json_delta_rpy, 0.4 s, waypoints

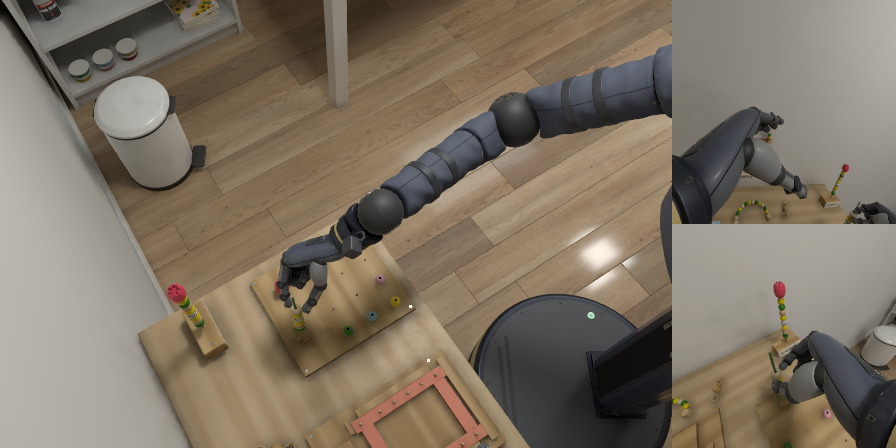R 696 14 163, 19 64 -74, 96 -29 0, 8, tips 15 29 125, 16 61 126, 7 44 69, -10 41 62, -21 40 56. L 479 311 410, 75 -54 -38, -66 -62 -42, 96, tips 15 12 123, 21 -106 124, 4 -106 125, -13 -107 122, -28 -104 102. Base. Camera 595 351 1154, 3 -44 -90, -100 -2 -3

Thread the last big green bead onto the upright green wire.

{"right": {"position": {"x": -27.0, "y": -12.1, "z": -29.1}, "rotation": {"roll": 0.1, "pitch": 0.1, "yaw": -0.4}, "grip": 0.26, "thumb": {"thumb_x": -0.1, "thumb_y": -10.5, "thumb_z": 0.0}, "index": {"index_x": -1.0, "index_y": 13.4, "index_z": 0.0}, "middle": {"middle_x": 0.0, "middle_y": 0.1, "middle_z": 1.8}, "ring": {"ring_x": 0.0, "ring_y": 0.0, "ring_z": 1.8}, "little": {"little_x": -0.2, "little_y": -0.5, "little_z": 2.9}}, "left": {"position": {"x": -0.1, "y": -0.7, "z": 0.2}}, "base": {"forward": 0.2, "left": 0.0, "turn_left": 0.0}}
